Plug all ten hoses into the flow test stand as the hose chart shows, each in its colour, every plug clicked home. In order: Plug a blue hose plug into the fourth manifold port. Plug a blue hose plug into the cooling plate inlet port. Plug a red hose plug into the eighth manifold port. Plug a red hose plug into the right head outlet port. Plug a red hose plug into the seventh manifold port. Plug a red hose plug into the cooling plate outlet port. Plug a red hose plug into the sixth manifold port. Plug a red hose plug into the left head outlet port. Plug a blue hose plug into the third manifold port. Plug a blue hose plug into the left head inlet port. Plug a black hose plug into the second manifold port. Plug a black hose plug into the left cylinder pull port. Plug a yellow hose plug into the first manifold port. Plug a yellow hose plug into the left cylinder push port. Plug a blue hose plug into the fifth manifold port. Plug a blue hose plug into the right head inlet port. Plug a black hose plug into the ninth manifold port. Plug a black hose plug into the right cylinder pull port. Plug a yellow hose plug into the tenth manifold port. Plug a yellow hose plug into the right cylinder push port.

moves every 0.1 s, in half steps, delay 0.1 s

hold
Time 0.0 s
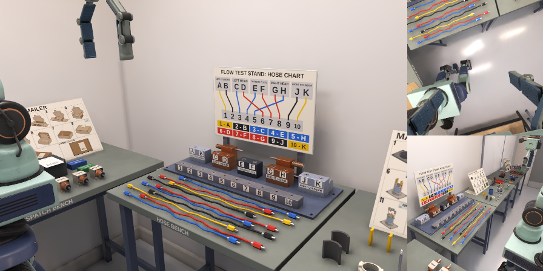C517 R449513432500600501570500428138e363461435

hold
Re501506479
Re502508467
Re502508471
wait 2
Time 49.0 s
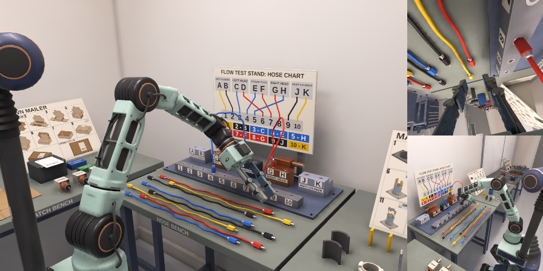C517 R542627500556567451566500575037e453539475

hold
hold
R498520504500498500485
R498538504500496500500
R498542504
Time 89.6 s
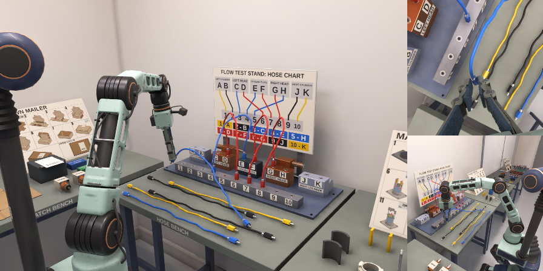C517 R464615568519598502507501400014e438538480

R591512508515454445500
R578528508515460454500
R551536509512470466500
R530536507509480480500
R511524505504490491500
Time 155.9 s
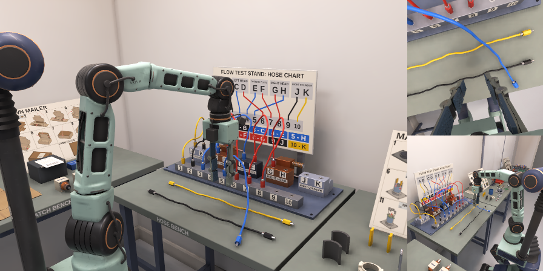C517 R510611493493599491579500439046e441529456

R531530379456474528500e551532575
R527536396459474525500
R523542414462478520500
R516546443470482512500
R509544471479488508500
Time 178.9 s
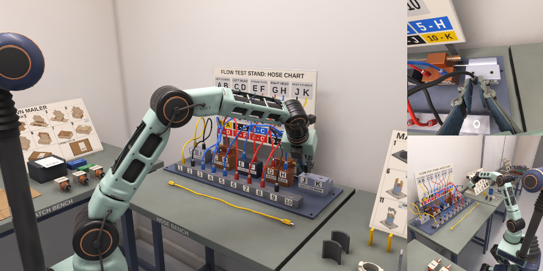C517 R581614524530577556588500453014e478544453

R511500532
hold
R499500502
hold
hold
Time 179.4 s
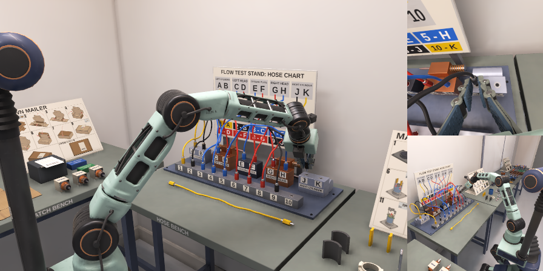C517 R583614529531574560589500455014e481547455

hold
hold
R500506500
R500512500
R500514500
R501514498
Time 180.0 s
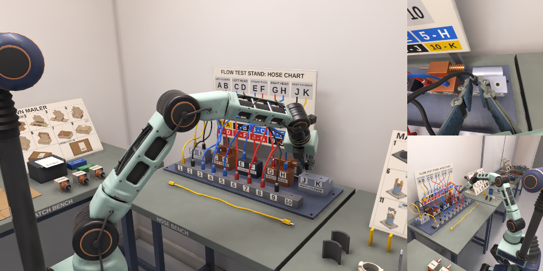C517 R583615529531574560589500455014e481547455

R500516500
R500518500
R500524500
R500536500
R499544502
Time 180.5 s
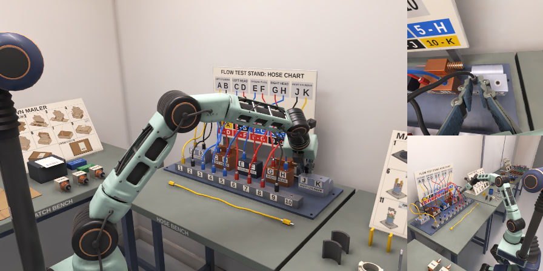C517 R583619529531574560589499454014e482547454

R499552502
R501548503
R500542500
R500526500
R500508500
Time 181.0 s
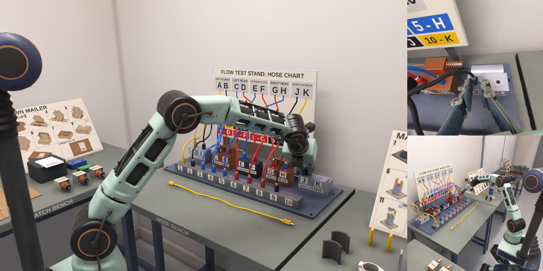C517 R583620529533571562589499454014e483547453

R500498500
R500492500
R500494500
R498498499
R498500499
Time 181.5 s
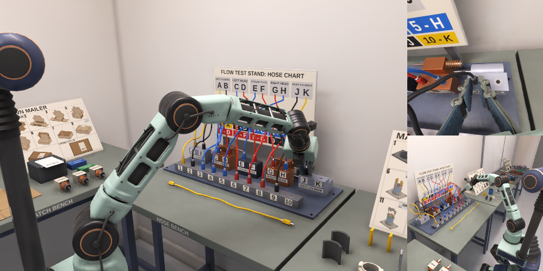C517 R583620529530574559589500454014e482548455

hold
hold
hold
R500500500499498502510
R500500500499498502508
R498500499500500500500
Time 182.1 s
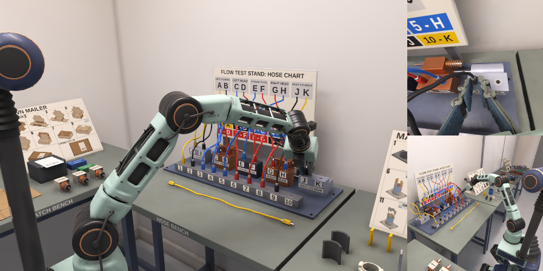C517 R583620529530575560589500455016e483548455

hold
R495490491
R489470472
R477450445495496502500
R470440419488488507500
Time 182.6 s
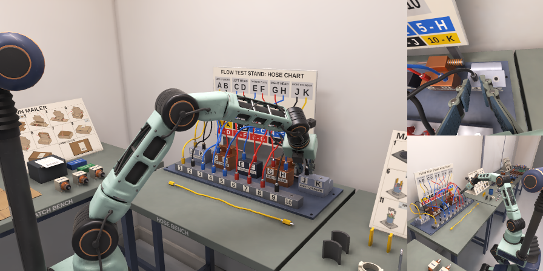C517 R581616525530575559589500455022e481546453

R468444400477480511500
R468452385470474512500
R465466388458464513524
R463484401442454515500
R464502423430446511500
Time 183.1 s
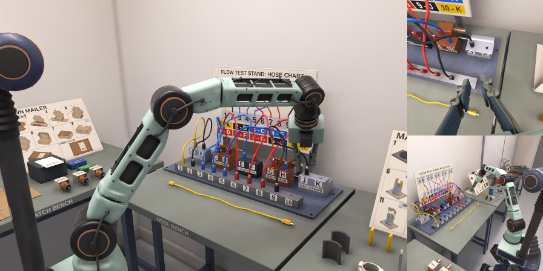C517 R572603497510591540598498480026e478543447

R466518451428444503500
R466530468427444496500
R466538484426442489500
R466542488428442479500
R464546492434444471500
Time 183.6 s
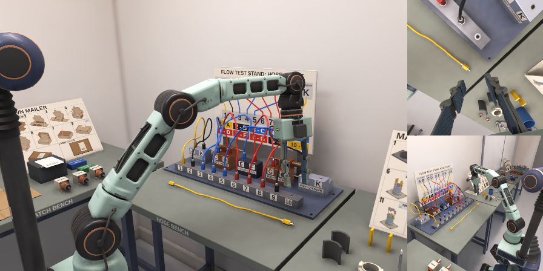C517 R562610486509597477594499533046e479547462

R464550492442446468500
R468554494451452468500
R476554495462462473500
R485550499475474479500
R491538500486484487500
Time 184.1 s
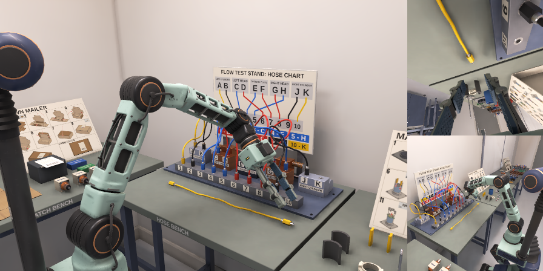C517 R554624483549571449572500570046e458538468

R496518500
hold
hold
hold
R499520502499496502476
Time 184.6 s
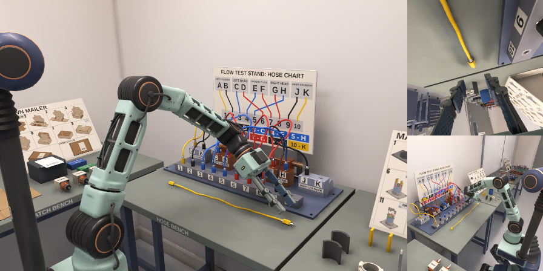C517 R553628484554567449569500573046e456538470

R500538504500494500500
R500542504500496500500
R501534503
R500528500
R500522500
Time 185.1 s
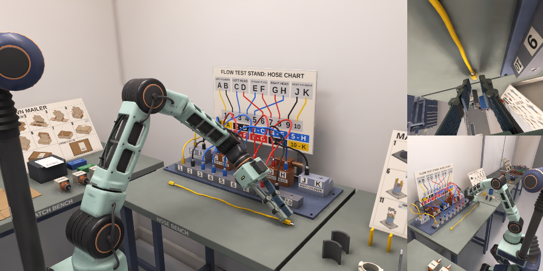C517 R553637484555567450567500575022e458540472

R499512502
R499506502
hold
hold
R500500500500500500477
hold
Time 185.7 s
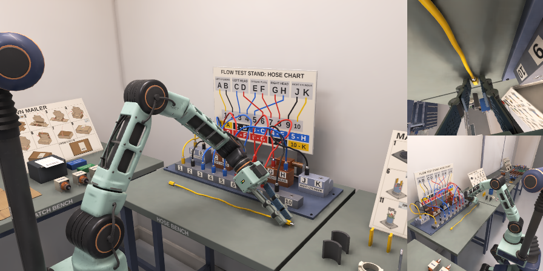C517 R553639484556567450566500575022e459541474

hold
hold
hold
hold
hold
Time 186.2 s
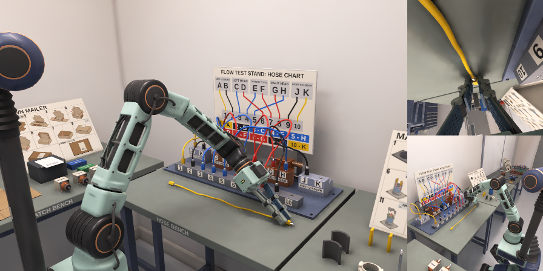C517 R553639484556567450567500575014e459541474

hold
R504474502506506505500
R507448503514516513500
R513438510527530526500
R517442519541542535500
R522452524552548536500
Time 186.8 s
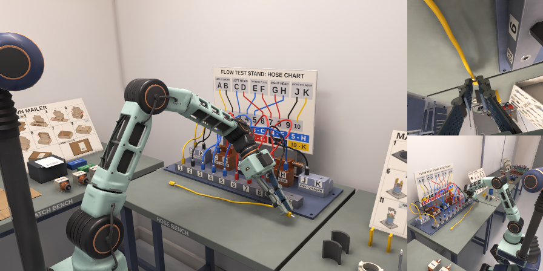C517 R555630486542577452575500566014e462540470

R521462526558550532500
R519470525562550527500
R517474524565550522500
R517478524566552516500
R512486526566552509500
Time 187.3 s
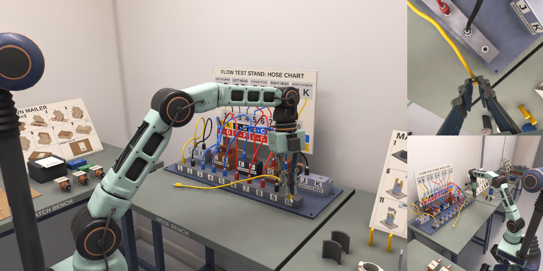C517 R560619493502600493597499524014e478546461

R509490527568552501500
R509494528566550496500
R506504529559544493500
R505514527547536489500
R504522524536528490500
